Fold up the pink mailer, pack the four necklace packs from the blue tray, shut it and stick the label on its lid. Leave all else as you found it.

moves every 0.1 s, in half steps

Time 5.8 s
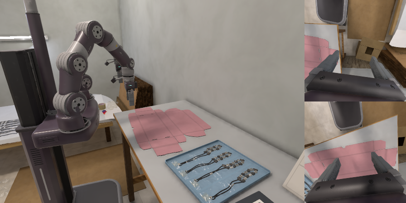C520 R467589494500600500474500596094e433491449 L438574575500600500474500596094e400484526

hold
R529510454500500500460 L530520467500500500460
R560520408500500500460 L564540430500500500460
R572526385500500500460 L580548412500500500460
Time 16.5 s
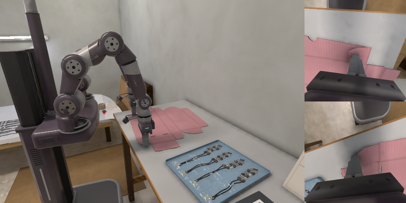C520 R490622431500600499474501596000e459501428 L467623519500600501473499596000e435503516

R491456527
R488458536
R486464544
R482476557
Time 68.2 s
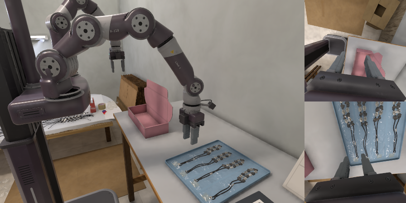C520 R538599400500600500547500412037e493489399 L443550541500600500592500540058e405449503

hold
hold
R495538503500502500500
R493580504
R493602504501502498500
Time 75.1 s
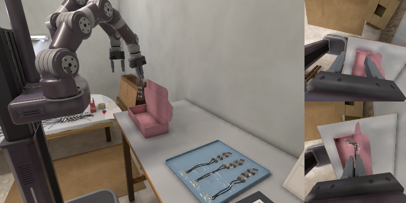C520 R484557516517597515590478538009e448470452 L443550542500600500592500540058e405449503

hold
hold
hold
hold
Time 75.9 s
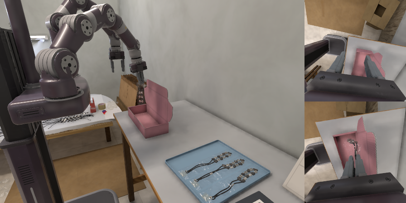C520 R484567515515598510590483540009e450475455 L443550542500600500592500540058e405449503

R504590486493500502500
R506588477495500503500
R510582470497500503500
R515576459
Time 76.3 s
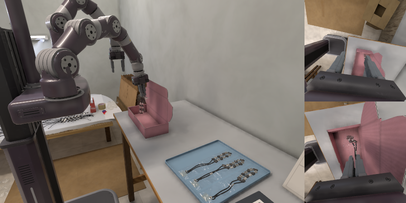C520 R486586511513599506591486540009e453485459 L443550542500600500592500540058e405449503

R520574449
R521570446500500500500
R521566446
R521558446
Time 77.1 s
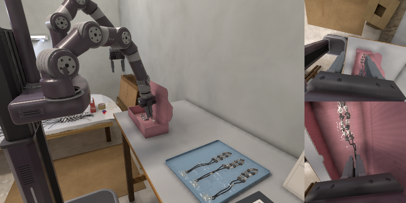C520 R496613488513599506591486540009e465497455 L443550542500600500592500540058e405449503

R520546449500500500521
R513528468
hold
hold
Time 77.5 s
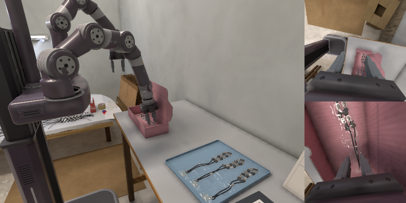C520 R499618483512599506591486540030e469502453 L443550542500600500592500540058e405449503

hold
R499498498
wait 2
R497448479500500500512
R499402456500500500508
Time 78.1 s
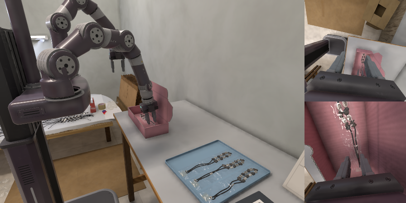C520 R498615481512599506591486540042e468498451 L443550542500600500592500540058e405449503

R514406431500502500500
R532442411500506500500
R551468396499510502500
R561480388498510501500e549474434 Le502502501
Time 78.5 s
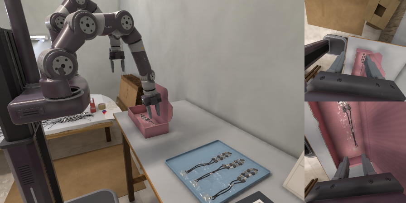C520 R504601464513599506592486536038e472483439 L443550541500600500592500540058e405449503

R563486382498510501500
R563486382500510500500
R561488380500512500500
R560488386500514500500
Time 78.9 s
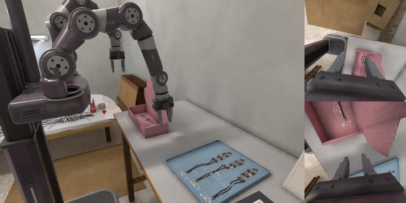C520 R517598440512599506595487529038e481480423 L443550541500600500592500540058e405449503

R552490400499524502500
R544494414499536502500
R536498429499546504500
R531500438499552504500
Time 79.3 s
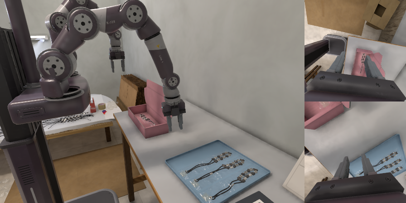C520 R527597422510599503599489506038e486481412 L443550541500600500592500540058e405449503

R528500441501556504500
R528500441501556504500
R528500441501554504500
R528500443501554504500
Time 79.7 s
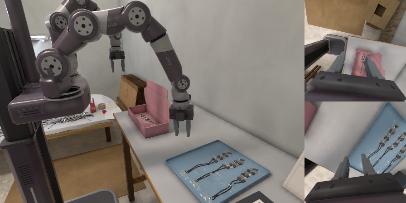C520 R533598409507600501594493466038e490483404 L443550541500600500592500540058e405449503

R528500443501554504500
R526502443501554504500
R528500443501554504500
R527500445501554504500
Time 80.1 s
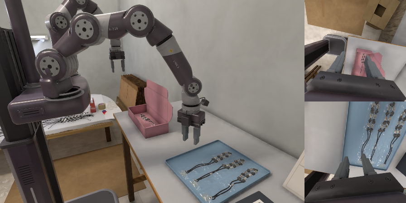C520 R539598397504600500573497432038e493487397 L443550541500600500592500540058e405449503

R527500445501554504500
R524500449501550504500
R515498467501532502500
hold
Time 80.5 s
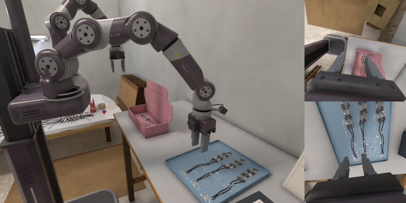C520 R545598387500600501546501411038e496492391 L443550541500600500592500540058e405449503

R498498499498500499500
hold
hold
hold
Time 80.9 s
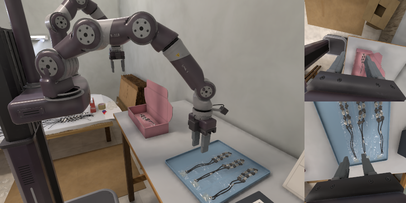C520 R545598387500600500546500411038e496492391 L443550541500600500592500540058e405449503

hold
R498498501
R497498503
hold
hold
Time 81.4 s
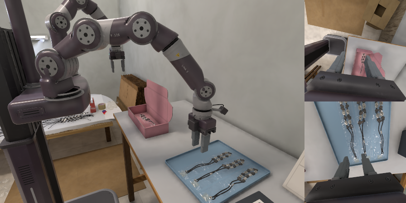C520 R545598387500600500546500411038e496492391 L443550541500600500592500540058e405449503

hold
R491540502500502500500
R484582504
R484600504500502500500
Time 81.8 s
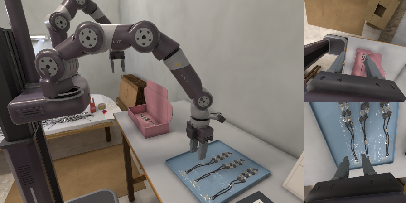C520 R543610388500600500545500411038e497498391 L443550541500600500592500540058e405449503

R487596503
R491570502
R496540501
R496516499
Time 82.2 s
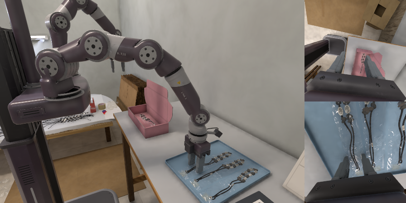C520 R542623388500600500544500410038e499511391 L443550541500600500592500540058e405449503

hold
R498504499
hold
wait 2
R498504499500502500492
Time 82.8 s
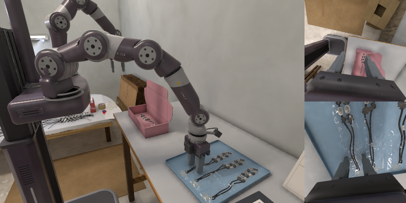C520 R542623388500600500544500410038e499511391 L443550541500600500592500540058e405449503

hold
hold
R498504499500500500492
hold
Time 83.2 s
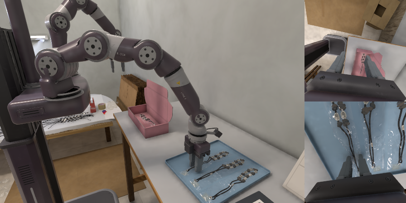C520 R542623388500600499544499410022e499511391 L443550541500600500592500540058e405449503

R496504499502500501492
hold
R496504499500500500494
hold
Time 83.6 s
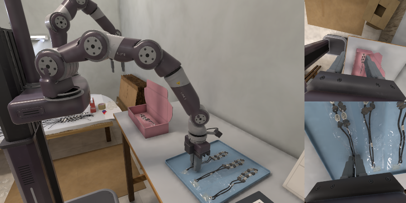C520 R542623388501600500544500410010e499511391 L443550541500600500592500540058e405449503

R496504501500500500496
hold
R496504499499500502496
hold
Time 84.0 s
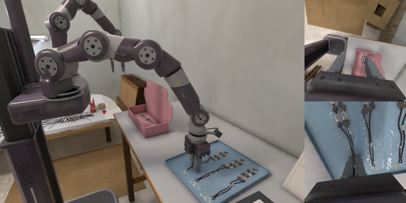C520 R542623388500600500544500410009e499511391 L443550541500600500592500540058e405449503

hold
R496490501
R495474503
R497454503500498500500
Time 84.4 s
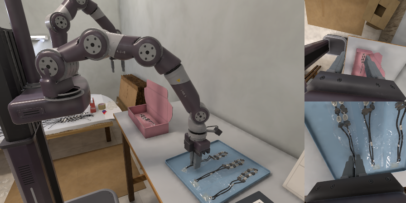C520 R542619388500600500544500410009e499509391 L443550541500600500592500540058e405449503

R495436505501496498500
R494418509501494498500
R491404510500490500500
R488388513500482500500
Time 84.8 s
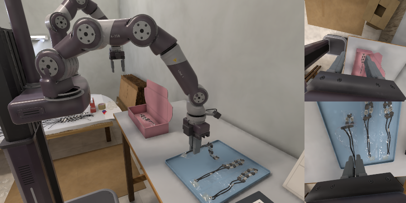C520 R540601390502600500549499413009e495494392 L443550541500600500592500540058e405449503

R485380519502476501500
R480380528502470499500
R474388536501464498500
R467400547501458498500
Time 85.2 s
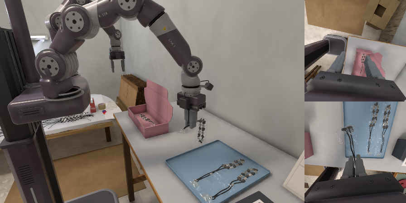C520 R536577397504600501567498426009e486473396 L443550541500600500592500540058e405449503

R460414556502456499500
R453426568503452497500
R444436578503450497500
R437450589503450497500
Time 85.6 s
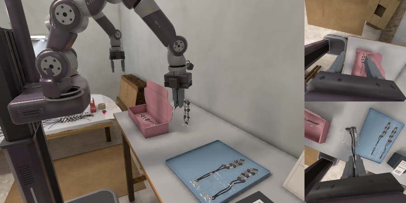C520 R526563412506600504588496453009e473460402 L443550541500600500592500540058e405449503

R432460598503450497500
R428468605503452497500
R425474608505454497500
R429480611505458497500
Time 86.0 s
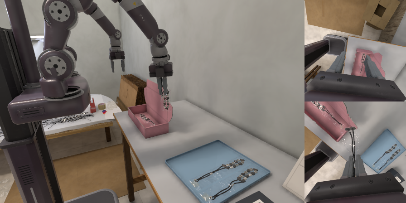C520 R511557434508599508599493485009e461453410 L443550541500600500592500540058e405449503

R433484612502462499500
R437488611502466499500
R440492614504468499500
R444496615504472499500
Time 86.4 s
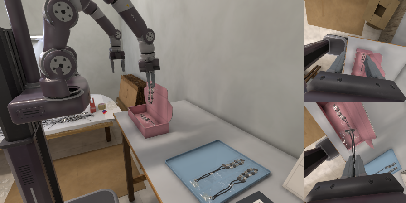C520 R499555458508599510599492508009e454451419 L443550542500600500592500540058e405449503

R448498616502476499500
R450502615502478499500
R452504616502478499500
R452504618504480499500
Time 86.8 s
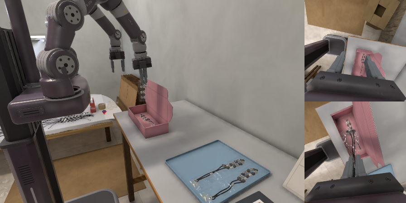C520 R489555483508599511597490523009e451455432 L443550542500600500592500540058e405449503

R453504614504480499500
R457504605502482499500
R463504592502484499500
R469504577502486499500
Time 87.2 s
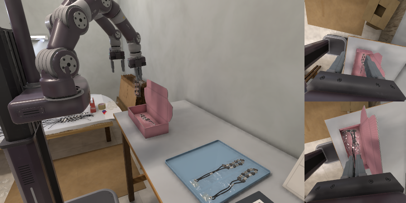C520 R481556504507599513593489534009e449462444 L443550542500600500592500540058e405449503

R473502563502488499500
R479500546502492499500
R485500531502494501500
R491500516502496501500
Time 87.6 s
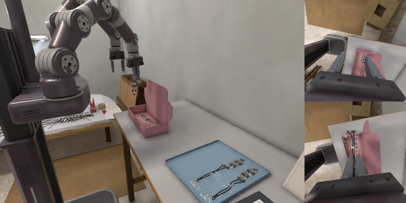C520 R477557513507599514591489539009e447467450 L443550542500600500592500540058e405449503

hold
hold
hold
hold
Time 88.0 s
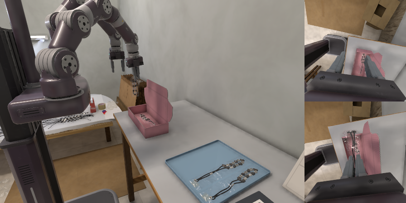C520 R477557514507599514591488539009e447467451 L443550542500600500592500540058e405449503

R499498498500498500500
R501498496
hold
R499498496
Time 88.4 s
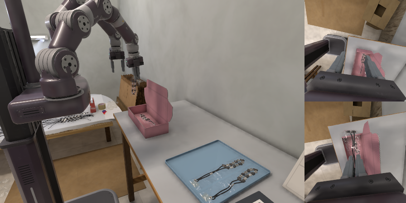C520 R477557514506599514591488539009e447467451 L443550542500600500592500540058e405449503

hold
hold
hold
hold
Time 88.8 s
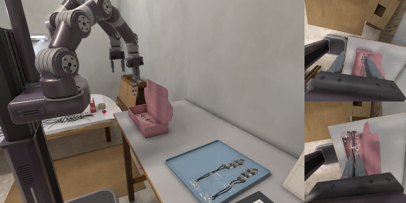C520 R477557514507599514591488539009e447467450 L443550542500600500592500540058e405449503

hold
hold
hold
R500536492495498503500
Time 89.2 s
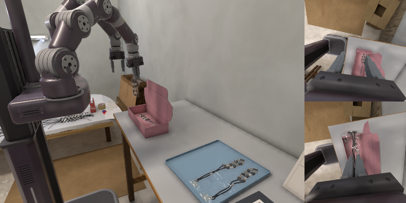C520 R477557514506599514591489539009e447467450 L443550542500600500592500540058e405449503

R503576488491498504500
R506594487491500504500
R504590485491500504500
R506586479493500504500
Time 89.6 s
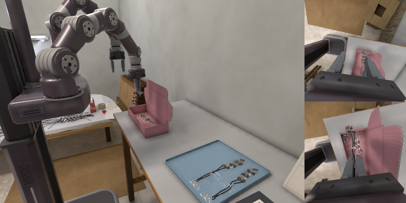C520 R478577511503600506591495540009e451478457 L443550542500600500592500540058e405449503

R510582470495500503500
R515578459495500503500
R520574449495500503500
R521570446495500503500
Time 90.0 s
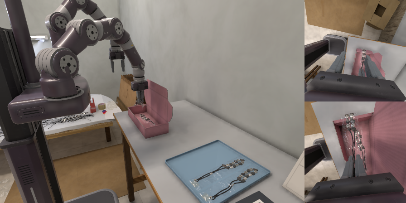C520 R482594502500600502592499540009e456487458 L443550542500600500592500540058e405449503

R521566446496500501500
R521560444
R521556444
R523550446
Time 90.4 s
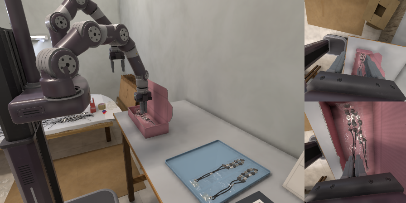C520 R487607491500600500592500540009e462494457 L443550542500600500592500540058e405449503

R523550444
R521550444
R520546447500500500521
R513528466
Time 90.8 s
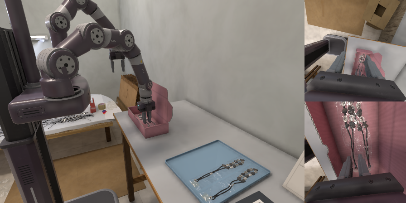C520 R492618480500600500592500540030e468500453 L443550542500600500592500540058e405449503

R505508489
hold
hold
hold
R499498498
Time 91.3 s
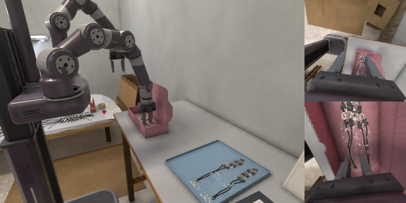C520 R492618480500600500591500540030e469501453 L443550542500600500592500540058e405449503

hold
hold
R497446479500500500512
R502398455500500500508
R520408427500504500500
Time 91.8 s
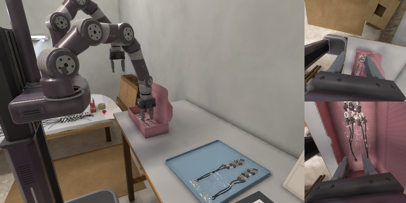C520 R492608476500600501591499540038e468491449 L443550542500600500592500540058e405449503

R542444406500506500500
R559472389498508501500
R569484384498510501500
R571488380498510499500
